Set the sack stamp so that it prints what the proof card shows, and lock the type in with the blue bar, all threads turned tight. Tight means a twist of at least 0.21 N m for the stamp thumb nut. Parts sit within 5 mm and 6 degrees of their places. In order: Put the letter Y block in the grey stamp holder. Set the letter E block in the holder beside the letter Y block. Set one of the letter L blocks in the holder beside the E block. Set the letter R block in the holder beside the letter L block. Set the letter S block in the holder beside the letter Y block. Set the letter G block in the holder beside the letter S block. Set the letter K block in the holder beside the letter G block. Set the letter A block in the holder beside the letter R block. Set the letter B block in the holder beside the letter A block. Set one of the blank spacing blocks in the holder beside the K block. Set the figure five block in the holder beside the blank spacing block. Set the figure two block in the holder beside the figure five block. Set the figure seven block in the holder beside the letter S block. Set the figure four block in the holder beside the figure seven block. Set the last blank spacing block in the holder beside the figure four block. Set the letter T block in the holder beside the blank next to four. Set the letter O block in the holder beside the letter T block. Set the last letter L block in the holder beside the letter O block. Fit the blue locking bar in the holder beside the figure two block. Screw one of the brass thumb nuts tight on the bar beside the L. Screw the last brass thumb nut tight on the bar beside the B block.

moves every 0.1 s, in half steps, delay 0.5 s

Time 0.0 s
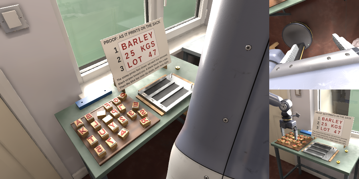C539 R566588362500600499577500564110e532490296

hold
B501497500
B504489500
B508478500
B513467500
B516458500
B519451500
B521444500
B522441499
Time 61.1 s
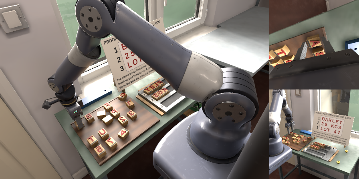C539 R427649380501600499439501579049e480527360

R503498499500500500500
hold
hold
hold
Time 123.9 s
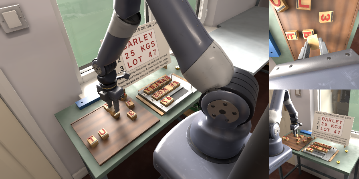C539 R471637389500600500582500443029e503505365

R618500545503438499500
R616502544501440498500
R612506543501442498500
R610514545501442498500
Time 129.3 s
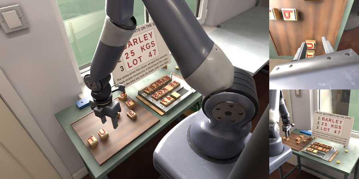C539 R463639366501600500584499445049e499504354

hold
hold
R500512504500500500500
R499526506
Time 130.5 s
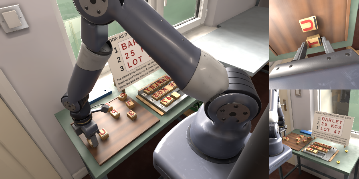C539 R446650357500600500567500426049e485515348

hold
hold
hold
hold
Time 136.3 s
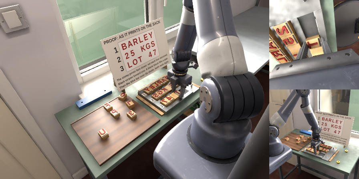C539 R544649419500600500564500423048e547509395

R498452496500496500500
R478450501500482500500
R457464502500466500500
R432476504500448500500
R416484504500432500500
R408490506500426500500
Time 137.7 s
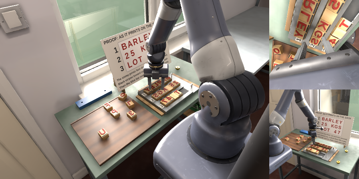C539 R515638421501600500600499493049e530504385

R416522504501432503500
R433522502500446500500
R454516503500462500500
R478508501502482501500
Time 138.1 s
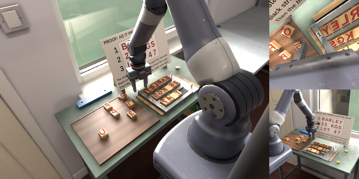C539 R495638422501600500588499547049e519508384

hold
R503498499499500502500
R503498499
hold
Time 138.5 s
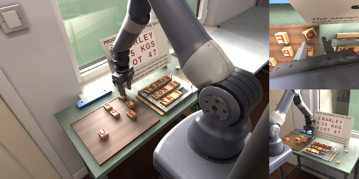C539 R478643423501600500556500583049e509515385

hold
hold
R503498499
R504498498
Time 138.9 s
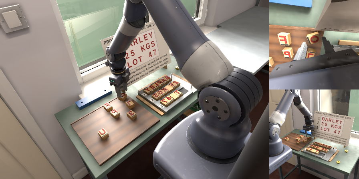C539 R475644423500600500548500587049e507516385

hold
R503498499
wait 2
R504512498
R506526494500502500500
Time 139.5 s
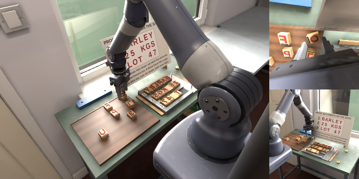C539 R475644423500600500549500587049e507516385

R506530494
R502522497
R500514500
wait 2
R503498499502500501480
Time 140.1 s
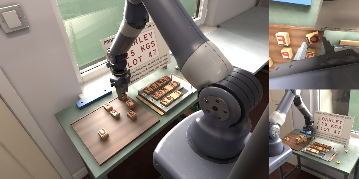C539 R476647422500600500549500587049e506519387

hold
R503500499500500500500
R501500498
hold
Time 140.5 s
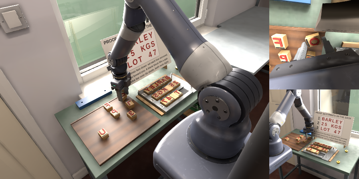C539 R476650422500600500549500587049e506520387

hold
R503472499
R505446499500498500500
R523438500500490500500
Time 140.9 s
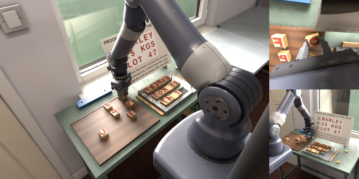C539 R476650422500600500549500587039e506520387

R550448502500478500500
R584464504500464500500
R609480505500452500500
R620490506501446498500
R625494505501444498500
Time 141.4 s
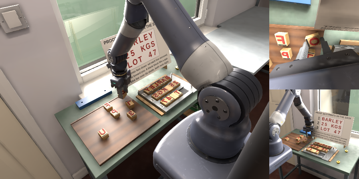C539 R476645422500600500549500587039e508516385

R622498506501444498500
R625500505501444498500
R622500506501444498500
R621504505501446498500
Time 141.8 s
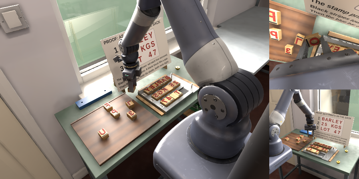C539 R492637423499600500526500597039e519508384

R622512506501446498500
R614518505499448497500
R588518504499458497500
R562514502501472498500
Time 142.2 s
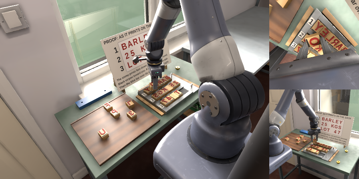C539 R519636424499600500484499599039e534503385

R531508500501486498500
hold
hold
hold
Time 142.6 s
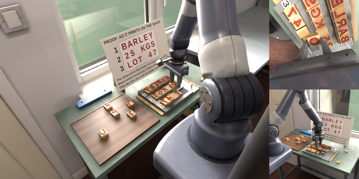C539 R547639425499600500443500582039e551504390

hold
hold
R499500502
R497500501
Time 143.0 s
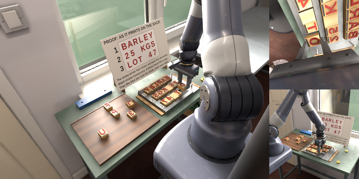C539 R553640425500600500436500577039e553505391

hold
hold
hold
R501518498
R501534498
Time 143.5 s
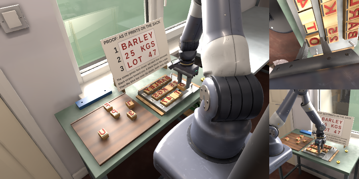C539 R552641426500600500436500577039e553505391

R501534498
R500524500
R498516499
R498510496
R498504496
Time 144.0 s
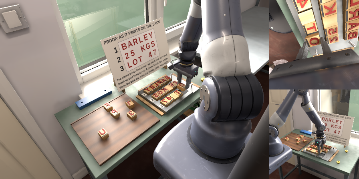C539 R552642426500600500436500577039e553506392

R499502497500500500510
hold
hold
hold
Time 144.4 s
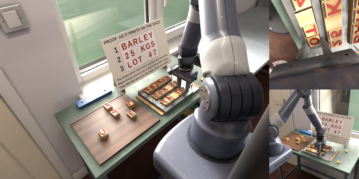C539 R552648426500600500436500577039e553510396

hold
hold
R498472499
R492448498
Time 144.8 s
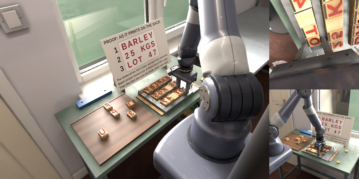C539 R552649425500600500436500577049e552510397

R464450490500504500500
R432468481
R402478474500506500500
R383484470500508500500
R377492468500508500500
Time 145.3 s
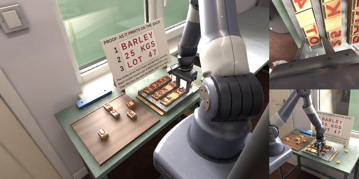C539 R551645425500600500436500577049e552509395

R374498469499508502500
R374502469499508502500
R372504468499508502500
R379514469499508502500
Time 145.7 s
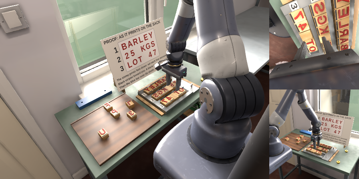C539 R535638421501600500439500579049e544503387

R386524469499508502500
R411526477499506502500
R439522485501504503500
R469514493
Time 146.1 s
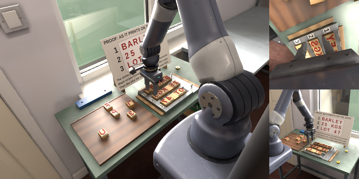C539 R505638413501600500444500583049e524503381

hold
hold
R503498499
hold
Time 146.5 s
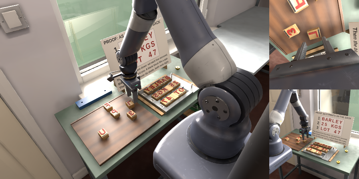C539 R486643409501600500448501586049e513508380

hold
hold
R503498499
hold
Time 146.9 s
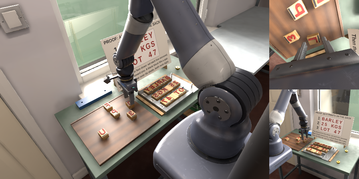C539 R484644408500600500449500586049e510510379

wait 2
R503514499498502499500
R501526498
R500530500
R500524500
R502514501
R503506499
hold
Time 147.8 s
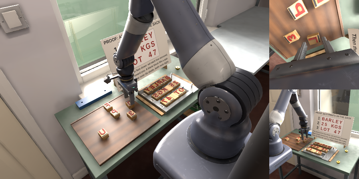C539 R484645408500600500449500586049e509510380

hold
R500498500500500500480
hold
hold
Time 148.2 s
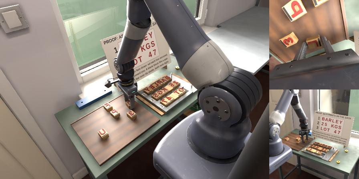C539 R484650408501600499449501586049e507514383

hold
hold
hold
R501470498
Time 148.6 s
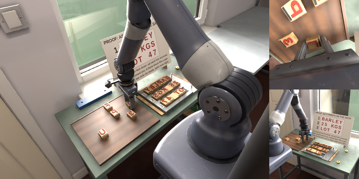C539 R484650408501600499449501586043e507514383

R504442500502502501500
R515438502502516501500
R531454507500532500500
R547472514498552499500
R561482518497572501500
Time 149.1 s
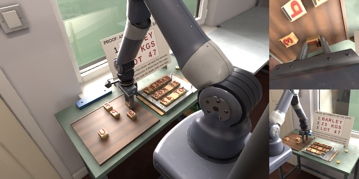C539 R484650408501600499449501586039e508513382

R569490518499580502500
R570492519500580500500
R570494519501580498500
R569496520501580498500
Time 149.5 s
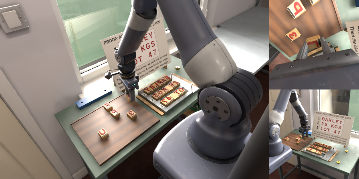C539 R487639409500600500460500592039e514506378

R568498519500578500500
R568500519500578500500
R570500519500580500500
R570498519500580500500
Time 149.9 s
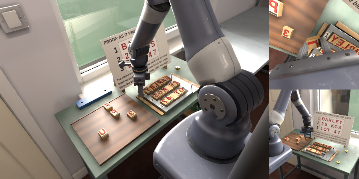C539 R501636413499600499516501599039e523503380

R568498519500580500500
R568500519500580500500
R569500518500578500500
R570500519498580499500
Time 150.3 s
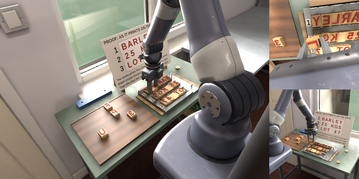C539 R515636417499600500569501573039e531502382

R569504520498582499500
R568510519501580498500
R569514518501580498500
R564516517500574500500
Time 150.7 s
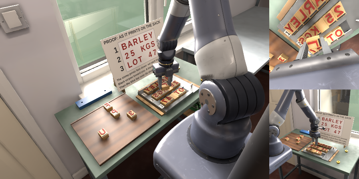C539 R532636422499600500599501514039e542501386

R552514515500560500500
R536510510501540498500
R519504504501522498500
hold
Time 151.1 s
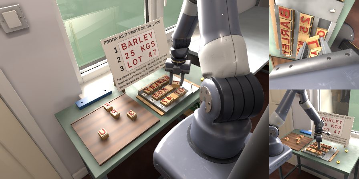C539 R545637426499600500592501461039e549503388

hold
hold
hold
hold
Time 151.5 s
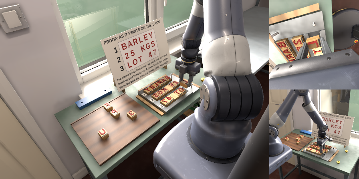C539 R556640429500600500566500425039e555506392

R498500499
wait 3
R499518497500498500500
R498536499
R500536500
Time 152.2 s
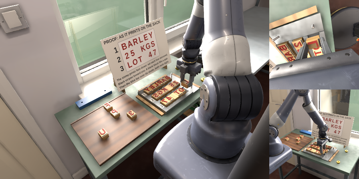C539 R556641429500600500563500423039e555506392

R500524500
R500516496
R499510495
R499504495
R499502497500500500510
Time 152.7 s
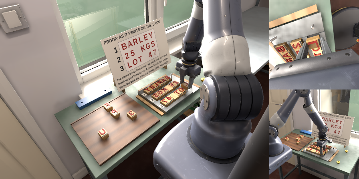C539 R556644429500600500564500423039e555508395

hold
R501500498
hold
hold
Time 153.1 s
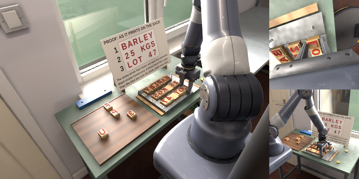C539 R556649429500600500564500423039e555511397

hold
R498472499
R495448497
R475450492
R447468487498500499515
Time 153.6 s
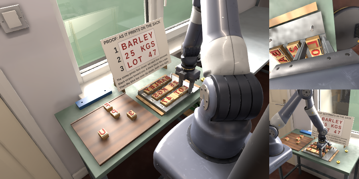C539 R556649429500600500564500423049e555511398

R414482481
R391490476
R378494474
R379496472499502502500
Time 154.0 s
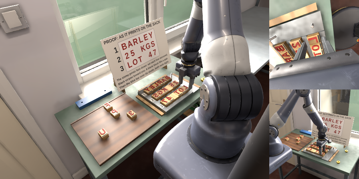C539 R555642428500600501564500423049e555507394

R381496473
R381496473
R379494472
R381494473501502503500
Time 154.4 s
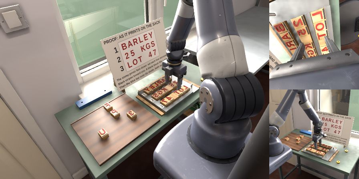C539 R535639424501600500564499423064e544504389

R380494475
R379496476
R381500485
R379502493
